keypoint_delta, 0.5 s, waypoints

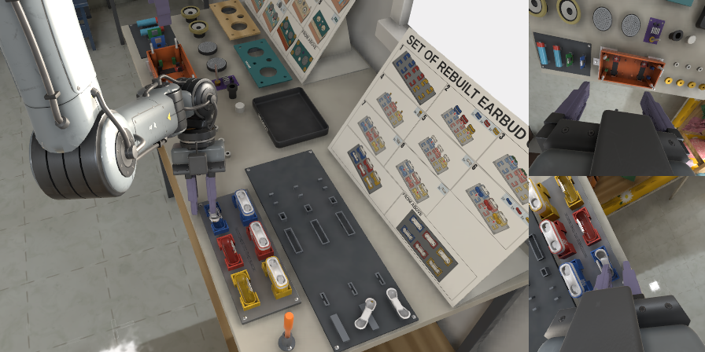R -118 759 587, 5 87 -50, -100 0 -9, 23. L -242 606 1040, 0 100 0, 36 0 -93, 94. Base. Camera 1552, 0 75 66, 100 0 0

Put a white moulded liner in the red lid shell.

R501497498492501499501501502 L500500499 B500500500
